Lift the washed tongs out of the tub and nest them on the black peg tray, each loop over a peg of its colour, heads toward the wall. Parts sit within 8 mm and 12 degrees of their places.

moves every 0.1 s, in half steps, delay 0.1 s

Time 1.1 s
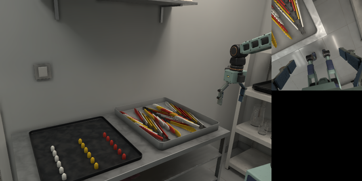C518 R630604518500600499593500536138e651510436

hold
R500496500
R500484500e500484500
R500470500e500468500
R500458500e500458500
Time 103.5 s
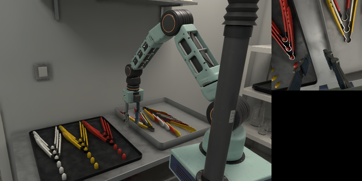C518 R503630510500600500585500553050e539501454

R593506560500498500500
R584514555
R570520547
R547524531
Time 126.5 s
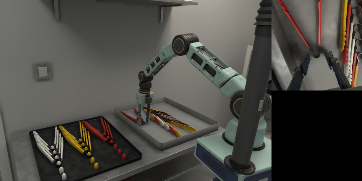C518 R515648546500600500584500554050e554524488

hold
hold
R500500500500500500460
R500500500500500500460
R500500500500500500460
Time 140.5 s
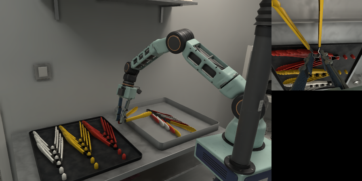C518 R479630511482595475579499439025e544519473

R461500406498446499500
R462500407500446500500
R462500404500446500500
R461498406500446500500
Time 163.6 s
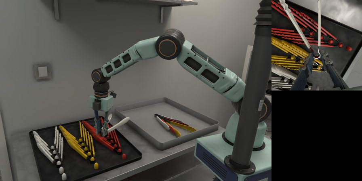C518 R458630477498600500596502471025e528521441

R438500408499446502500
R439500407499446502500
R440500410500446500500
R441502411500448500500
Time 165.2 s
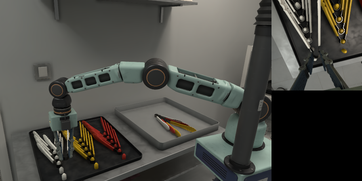C518 R430632436499600499586501550025e515544429

B497511500
hold
hold
hold
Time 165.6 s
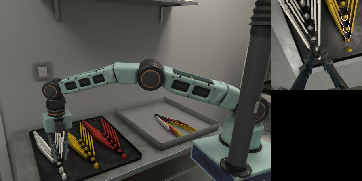C518 R427632433499600499586501550025e513544427

hold
R500500500
hold
hold
R497532503500498500500
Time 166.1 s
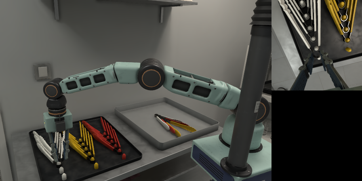C518 R427632434499600499586501550025e513544427

R496562505
R496566505497498500500
R497548500
R500534500
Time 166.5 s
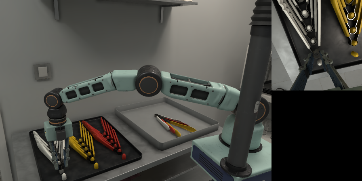C518 R426644434499600498586502552025e511551428

R500528500
R500516500
hold
hold
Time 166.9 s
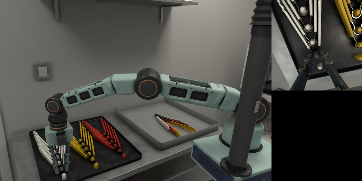C518 R426648434499600498586502552025e511553428

R500502500501500498525
hold
hold
hold
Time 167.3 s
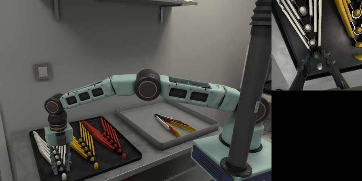C518 R426648434500600498586501552048e511554428

hold
hold
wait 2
R500482500
R502460501500502500500
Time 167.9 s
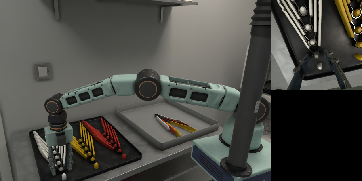C518 R426647434500600498586501552050e511553428

R506436508499506502500
R516426521500512500500
R536434545500528500500
R554454567500542500500
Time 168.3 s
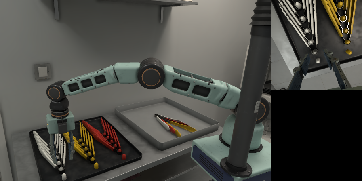C518 R430633439499600498591502541050e515538430

R565476581500550500500
R569492587500554497500
R567500586500554497500
R566500587501554498500
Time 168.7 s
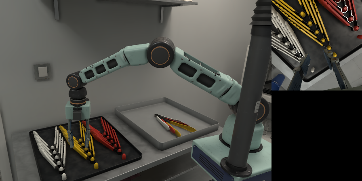C518 R444629458498600499600502503050e523523435

R570500588501554498500
R569500587500554497500
R567500586498552499500
R569500587500554500500
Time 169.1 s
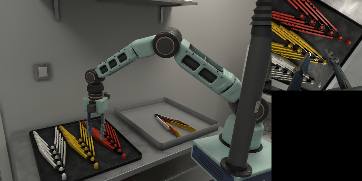C518 R459629476498600499593501463050e528516440

R570500588501554498500
R569500587501554498500
R567502586500554497500
R567500588500554497500
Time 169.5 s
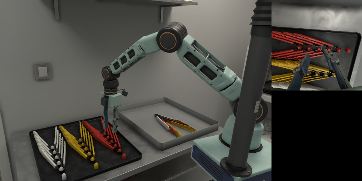C518 R474629496499600500570501429050e532513447

R569500587500554500500e508502525
R569500587500554500500e509502528
R570500588501554498500
R570500588501554498500
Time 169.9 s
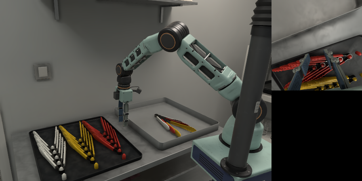C518 R489629515499600500536501407050e534514453

R570502588500554500500
R570500588500554500500
R569500590500554500500
R569500587500554500500
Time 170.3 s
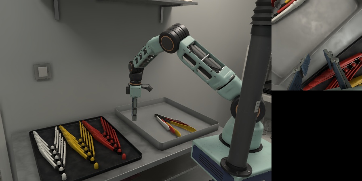C518 R504629534499600500495500400050e537517463

R567502586500554500500
R569500587501554498500
R567500586501552498500
R569500587500554500500
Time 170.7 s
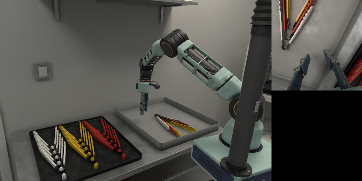C518 R519629553500600500455500410050e540524475

R569502587500554500500
R567506583500552500500
R560514575500546500500
R551522564500540500500
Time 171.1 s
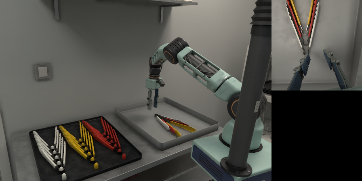C518 R533631571500600500425500434050e546534488

R534526543502528501500
R520524526502516501500
R508514512
R502506504501502498500
